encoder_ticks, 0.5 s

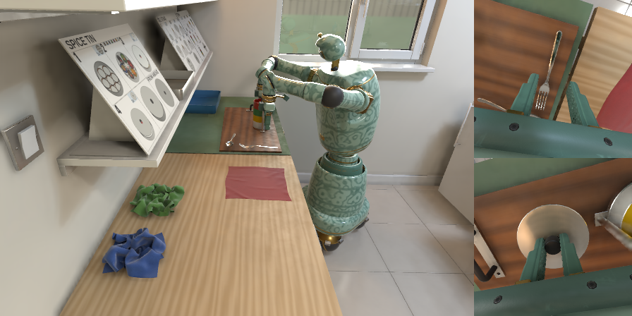R joints 124 50 -101 119 -114 104 -133, 487 -207 77, 0 0 -100, 20 98 0, 20. L joints 129 39 -101 95 141 -110 79, 571 196 134, 0 -1 -100, 18 98 -1, 40. Torso joints 153. Base. Camera 984 1498 676, -18 -86 -47, -98 19 2
3453,2616,900,3398,752,3231,532,20,3510,2491,896,3125,3656,802,2952,40,153,0,0,2048

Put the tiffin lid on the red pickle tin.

3563,2592,934,3350,818,3342,458,0,3510,2491,896,3125,3656,802,2952,40,153,0,0,2048
